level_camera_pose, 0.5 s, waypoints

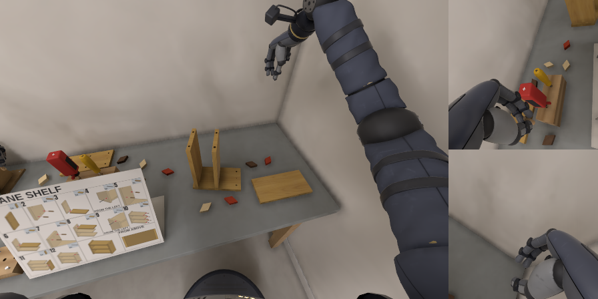R 168 226 567, 0 100 0, -25 0 97, 21, tips 15 29 125, 24 64 125, 6 65 126, -10 40 66, -22 39 60. L -685 380 294, 0 100 0, -56 0 -83, 0, tips 15 -40 124, 24 -56 125, 6 -53 125, -9 -41 64, -21 -39 58. Base. Head 0 47. Camera 669, 0 73 68, 100 0 0
R542557392500600500475500597021t500500500i500500500m500500500r500500500l500500500 L329595323500600500444500417000t500500500i500500500m500500500r500500500l500500500 B500500500 E500500

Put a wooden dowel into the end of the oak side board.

R542556391500600500475500597021 L374590341500600500446500416000t500498499i500501499
